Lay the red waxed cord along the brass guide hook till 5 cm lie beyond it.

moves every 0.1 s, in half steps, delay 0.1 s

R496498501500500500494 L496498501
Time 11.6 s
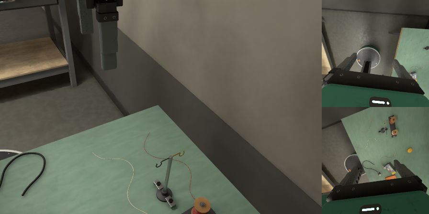C540 R480550348501600500545500411110e407505290 L454547465500600500545500411110e383507523

R501506510500510500500
R510516523500524500491
R520534538500540500500
R528552553500552500490
R530564559499558499500
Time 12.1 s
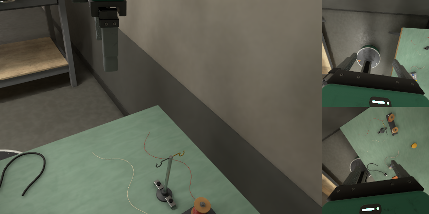C540 R484556354500600500524500403086e410502294 L454547465500600500545500411110e383507523

R529568557499560499490
R528572553501560499500
R525576550501560499490
R523578547501560499500
R523578544501560499490
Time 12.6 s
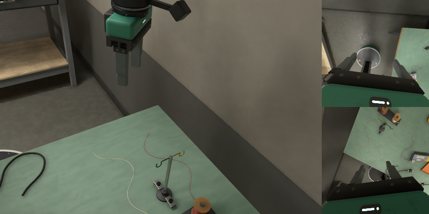C540 R493578370500600499463499407065e425495313 L454547465500600500545500411110e383507523

R521580542500560497500
R519582539500560497490e555520556
R518584535500560500500e554532546
R517586531501560499490e553544539 L497498500
R515588529500560497500e550548539
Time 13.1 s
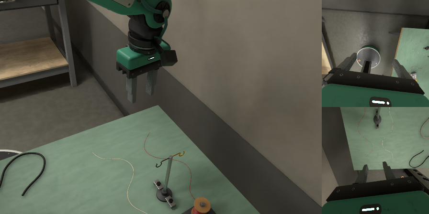C540 R498599380499600499422499437036e436499324 L454547465500600500545500411110e383507523

R512588529500560497493
R511590525501560499500e546548543
R507590520501558499500e543554537
R505584514501560499500e537548539
R504576510499560499500e531538544
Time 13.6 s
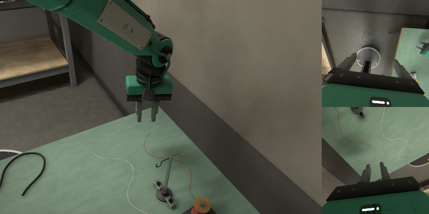C540 R502625386499600500401499489028e447510335 L454547465500600500545500411110e383507523

R502562506499552499500
R498548504501542499500
R497534503501532499500
R497522500499520499500
R497510500499510499500
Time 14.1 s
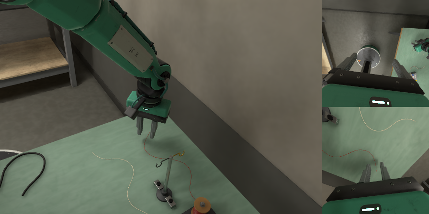C540 R503640388500600500405500531028e453518345 L454547464500600500545500411110e383507523

hold
R497498500
hold
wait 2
R497496503
R494494502
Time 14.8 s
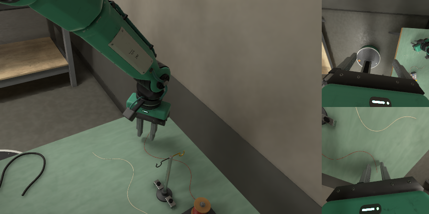C540 R503640388500600500405500532028e453518345 L454547465500600500545500411110e383507523

hold
hold
hold
R500500503
R500502506
R499504508
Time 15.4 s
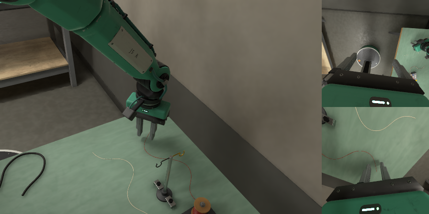C540 R503640388500600500405500532028e454518345 L454547465500600500545500411110e383507523

R499506508
R500506506
R500506506
R500506506501500499500
R497508503
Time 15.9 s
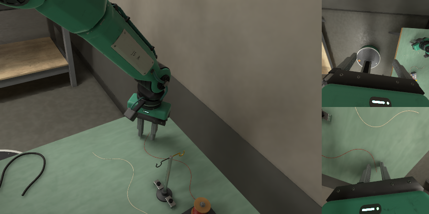C540 R504643390500600500405500532028e455520347 L454547465500600500545500411110e383507523

R497510500
R497510500
R496508501
R497498500
hold
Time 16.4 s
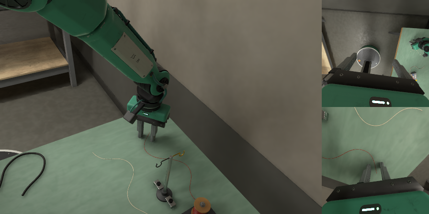C540 R503644390500600500405500532028e455521347 L454547465500600500545500411110e383507523

hold
hold
hold
hold
R497498503500500500472
hold
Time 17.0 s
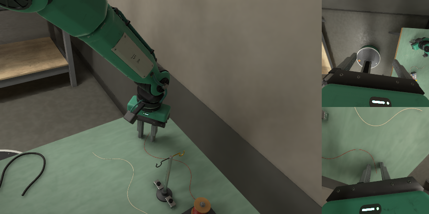C540 R503644390500600500405500532028e455521347 L454547465500600500545500411110e383507523

hold
hold
R497498500
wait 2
R500472494500494500500
R505444488500486500500
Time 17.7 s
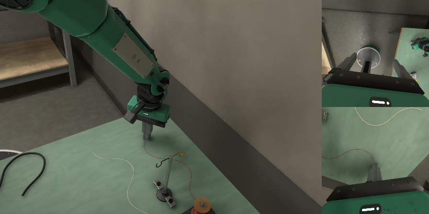C540 R503644390500600500405500531000e454520346 L454547465500600500545500411110e383507523

R511420477500476500500
R515406466500470500500
R520400456500468500500
R523402450499468501500
R526406451499468501500
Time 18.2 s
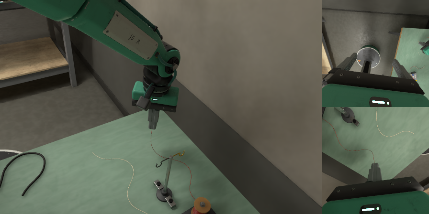C540 R508621381500600500400500507000e446512331 L454547464500600500545500411110e383507523

R526408451500468500500
R526406448500468500500
R523404445500468500500
R522404449499468501500
R520402453499466501500
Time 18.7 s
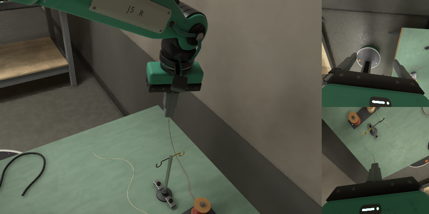C540 R516595366500600501403500476000e439508320 L454547464500600500545500411110e383507523

R512408463500468500500
R505416472499468499500
R498430483499472499500
R493444493499480501500
R492462499499486501500
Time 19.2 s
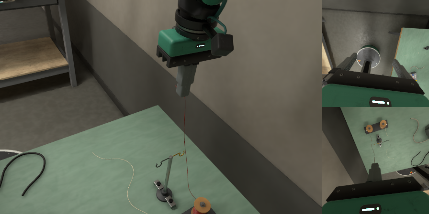C540 R518574358500600500414500450000e435505317 L454547465500600500545500411110e383507523

R491478505500492500500
R494488505
R496494501
hold
hold
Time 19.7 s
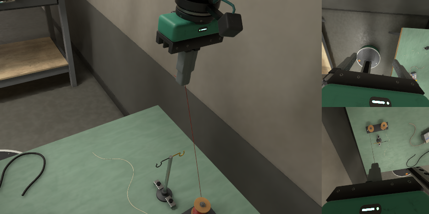C540 R518569358500600500416500445000e434504316 L454547465500600500545500411110e383507523

hold
hold
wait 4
R479498497499498499500
R459500493
R453504489
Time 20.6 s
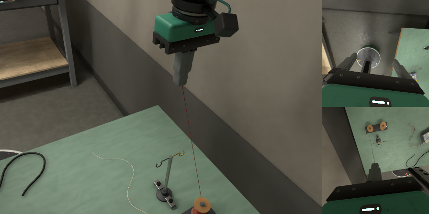C540 R514570357500600499417500445000e431504313 L454547465500600500545500411110e383507523

R455508492
R461512505
R465516518
R469518525
R472520532
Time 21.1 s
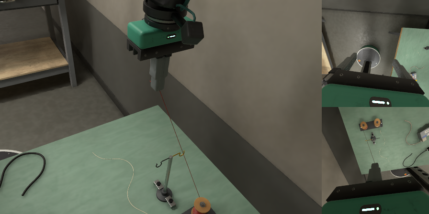C540 R504575359501600499417500445000e427505307 L454547465500600500545500411110e383507523

R483528547501500501500
R493538562
R497558572
R497576569
R494590553
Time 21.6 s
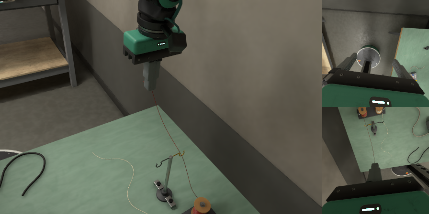C540 R503589375499600499417499445000e435505317 L454547465500600500545500411110e383507523

R492598534
R496602514
R500604500
R505604488
R511602477
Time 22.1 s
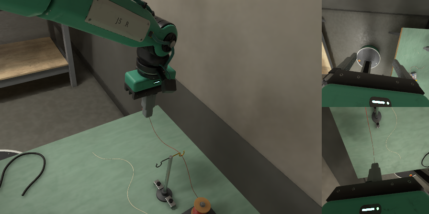C540 R503617378499600500417499445000e444514324 L454547464500600500545500411110e383507523

R519598464
R526588453
R526572451
R523554456499500499500
R518536469e513524515
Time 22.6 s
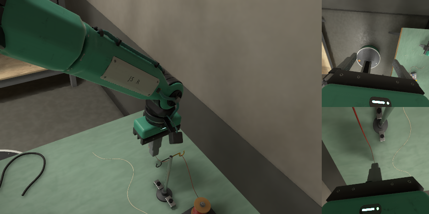C540 R510640367499600500417499445000e449528325 L454547464500600500545500411110e383507523

R511522479e514508525
R505508490e509500519
R500500497
hold
hold
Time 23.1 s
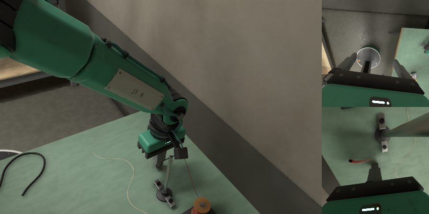C540 R512644364500600499417499445000e451528327 L454547465500600500545500411110e383507523

R497496500500500500528
hold
hold
hold
R496484504499500499515
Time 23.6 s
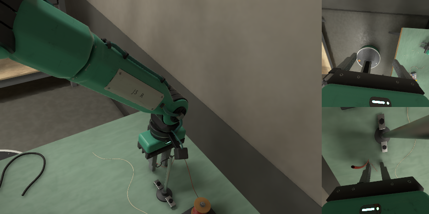C540 R512643364499600500417499445028e451528327 L454547465500600500545500411110e383507523

R492462509
R489434515501500499526
R485410519
R483396520500500500532
R484394522
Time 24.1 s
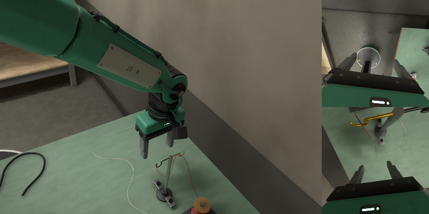C540 R510625368501600500417501444090e445518323 L454547465500600500545500411110e383507523

R486406520499500501520
R489426518
R492452512
R494478505
hold
